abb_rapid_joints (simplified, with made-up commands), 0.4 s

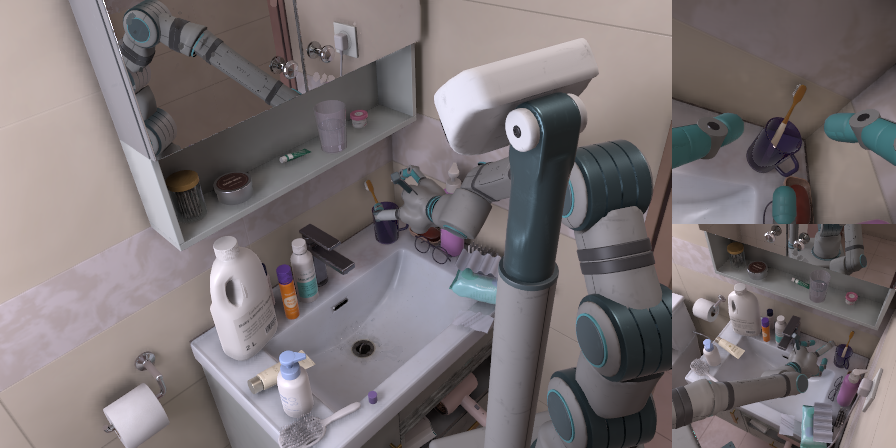R joints 2 -7 35 99 131 20 -52, 702 100 221, 89 24 -39, 27 -96 4, 75, tips 0 -47 179, 41 24 179, -41 24 179. Camera -426 409 1025, 80 -11 -59, -21 -97 -10
MoveAbsJ [1.6,-6.6,35.0,98.7,130.9,20.2,-51.9], v10, fine, tool0;
g_MoveTo 74.9;
Set_thumb [0.0,-47.1,179.1];
Set_index [40.7,24.0,179.2];
Set_middle [-40.9,24.0,178.9];

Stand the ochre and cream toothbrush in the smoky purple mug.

Stop;
